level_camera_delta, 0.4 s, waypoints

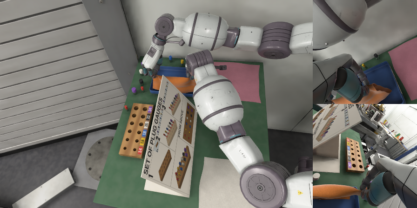R -123 810 694, -6 99 12, -72 4 -69, 0, tips 21 52 151, 31 67 155, 6 62 152. L 61 809 655, -13 99 1, 7 2 -100, 0, tips 22 -51 151, 29 -69 153, 7 -64 153. Base. Camera 945, -12 84 53, 99 14 0

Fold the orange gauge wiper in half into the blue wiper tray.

R503520518500500500500t503513495i499488495m500499499 L503520518500500500500t501489496i500507497m500504498 B500500500
